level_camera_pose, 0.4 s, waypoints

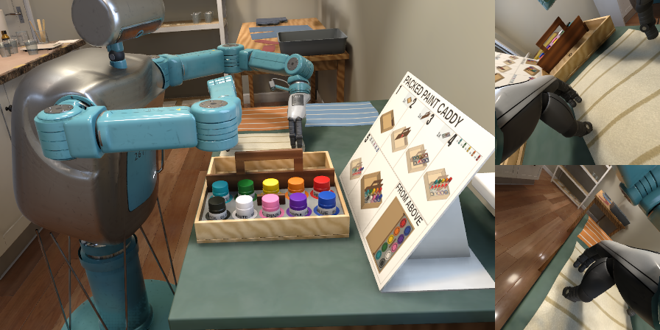R -92 494 1221, 0 100 2, 10 -2 99, 46, tips 15 16 124, 21 78 125, 4 77 125. L 108 495 1201, 0 100 -2, 10 2 100, 46, tips 15 -16 124, 21 -78 126, 4 -78 125. Base. Camera 518, -3 42 90, 100 7 0
R477624555500600502510498599046t500500500i500500500m500500500 L527624550500600498510502600046t500500500i500500500m500500500 B500500500

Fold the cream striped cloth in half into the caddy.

R477624555500600502510498599047
